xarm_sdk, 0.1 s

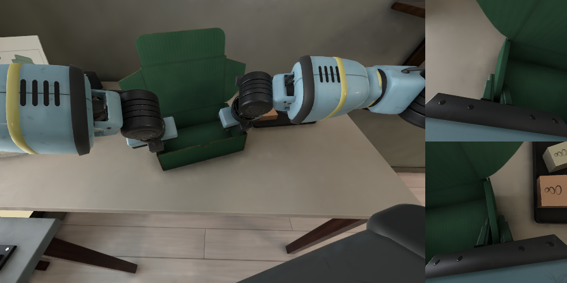R 600 -201 21, 49 -1 -87, 4 -100 3, 15. L 595 33 28, 50 1 -87, 2 -100 0, 9. Base. Head -17 48. Camera 233 -23 395, 64 -20 -74, -29 -96 0
right.set_servo_cartesian([600.4, -201.2, 21.3, 177.8, -29.2, 3.5])
right.set_gripper_position(113)
left.set_servo_cartesian([595.2, 33.1, 27.6, 179.9, -30.1, 1.2])
left.set_gripper_position(67)
base.move(0.0, 0.0, 0.0)
head.move(-17.1, 48.1)

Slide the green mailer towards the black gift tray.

right.set_servo_cartesian([590.6, -201.7, 53.2, 180.0, -26.3, 2.5])
right.set_gripper_position(239)
left.set_servo_cartesian([596.4, 34.7, 18.6, 182.9, -30.0, 0.9])
left.set_gripper_position(183)
base.move(0.1, 0.0, 0.0)
head.move(-17.1, 47.9)
